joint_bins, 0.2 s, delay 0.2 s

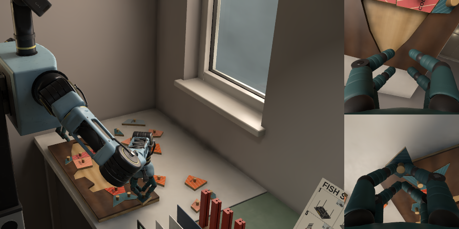R joints 25 57 -61 114 49 -78 -107, 354 -234 898, 0 0 -100, -93 36 0, 7, tips 19 -13 130, 19 11 131, -19 6 130, -19 -6 130. L joints -31 36 0 126 30 -90 37, 272 307 898, 0 0 -100, -96 -29 0, 23, tips 19 20 131, 19 -19 131, -19 -19 131, -19 19 131. Torso joints 861. Base. Camera -293 -1372 1872, 50 74 -44, 84 -55 3

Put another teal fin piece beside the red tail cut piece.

132 114 110 135 117 120 101 0 128 128 128 128 128 128 128 128 128 128 128 128 128 128 128 128 128 128 128 52 128 128 128 128 128 128 128 128 128 128 128 128 128 128 128 128
